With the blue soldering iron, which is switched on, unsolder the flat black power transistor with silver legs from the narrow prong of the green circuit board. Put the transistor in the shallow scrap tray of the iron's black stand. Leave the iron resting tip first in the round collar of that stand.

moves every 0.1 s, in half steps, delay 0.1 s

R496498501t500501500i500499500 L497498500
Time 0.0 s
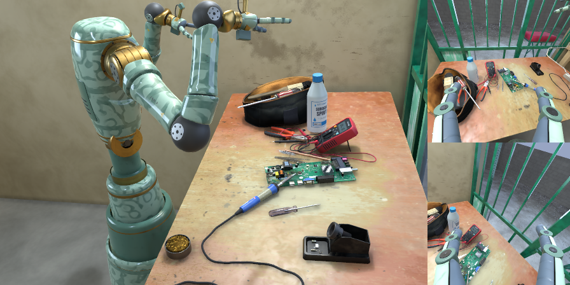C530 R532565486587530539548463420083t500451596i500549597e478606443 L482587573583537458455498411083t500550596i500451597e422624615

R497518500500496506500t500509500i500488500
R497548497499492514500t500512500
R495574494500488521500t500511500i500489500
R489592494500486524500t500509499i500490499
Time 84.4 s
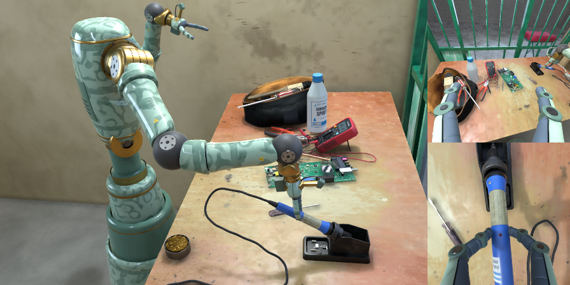C530 R536659429514599495478498403015t500489596i500514596e467615440 L482587573583537458455498411083t500550596i500451597e422624615

Rt500484500i500514500
Rt500485501i500512501
hold
Rt500495500
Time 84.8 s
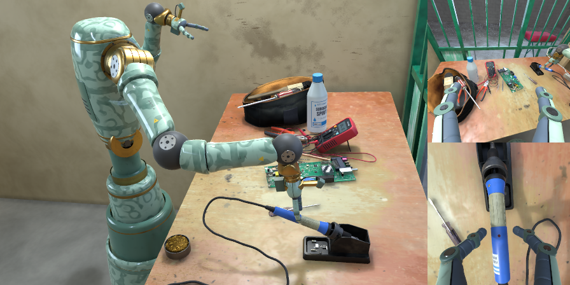C530 R536659429514599495478498403036t500477596i500524597e467615440 L482587573583537458455498411083t500550596i500451597e422624615

hold
R496496501
R494482502t500499500
R494464502
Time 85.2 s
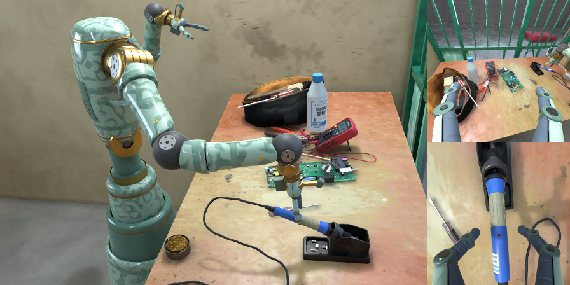C530 R535658429514599495478498403044t500472596i500528597e467615440 L482587573583537458455498411083t500550596i500451597e422624615

R491446502
R490434504e497476487
R488428505
R490430504
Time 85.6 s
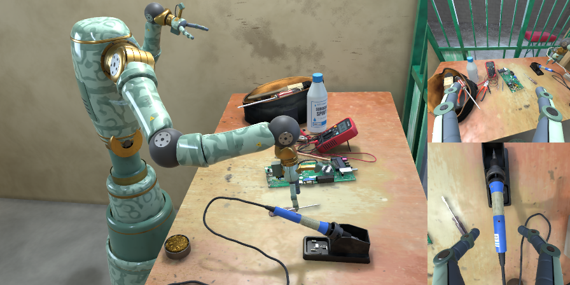C530 R534644430514599495478498403045t500472596i500528597e465611438 L482587573583537458455498411083t500550596i500451597e422624615

R491438502
R491448502
R491460502
R494470502
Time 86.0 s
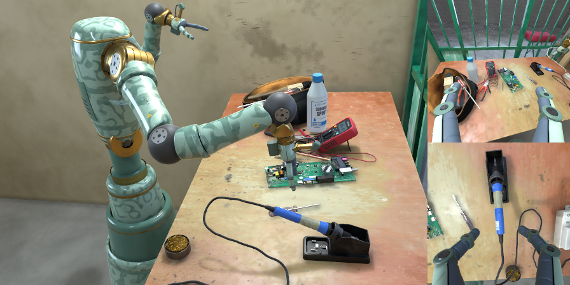C530 R533633430514599495478498403045t500472596i500528597e466609437 L482587573583537458455498411083t500550596i500451597e422624615

R496484501
R497494500
hold
hold
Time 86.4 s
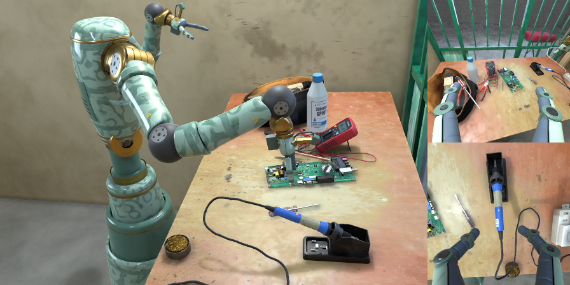C530 R533631430514599495478498403045t500472596i500528597e466608437 L482587573583537458455498411083t500550596i500451597e422624615

hold
hold
hold
hold
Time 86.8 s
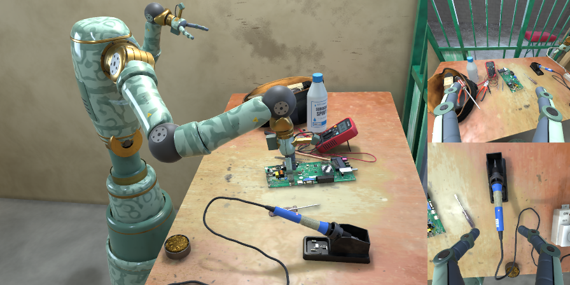C530 R533631430514599495478498403045t500472596i500528597e466608437 L482587573583537458455498411083t500550596i500451597e422624615

hold
hold
hold
hold
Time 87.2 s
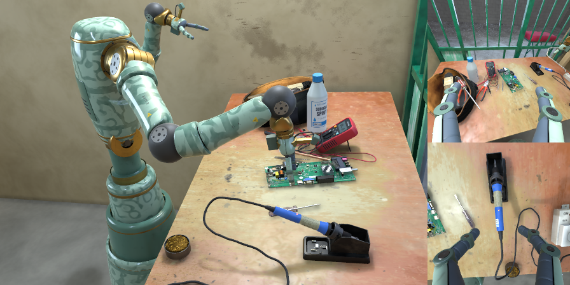C530 R533632430514599495478498403045t500472596i500528597e466608437 L482587573583537458455498411083t500550596i500451597e422624615

done
